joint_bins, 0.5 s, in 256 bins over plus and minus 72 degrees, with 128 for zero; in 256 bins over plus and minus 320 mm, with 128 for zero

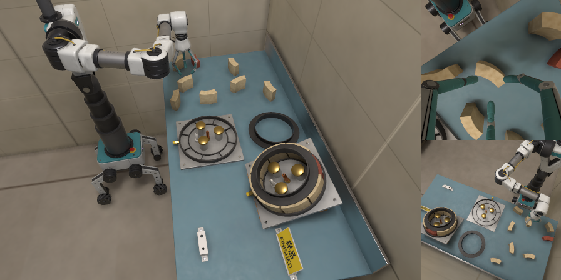R joints 89 24 -94 110 87 -86 58, 521 14 132, 0 1 -100, 89 46 0, 59, tips 0 -36 199, 31 18 199, -31 18 199. Torso joints 377. Base. Camera 465 -1252 1086, 8 62 -78, 98 -18 -4

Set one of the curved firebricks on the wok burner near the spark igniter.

130 135 129 124 130 127 180 104 128 126 128 130 129 128 127 129 128 128 128 128 128
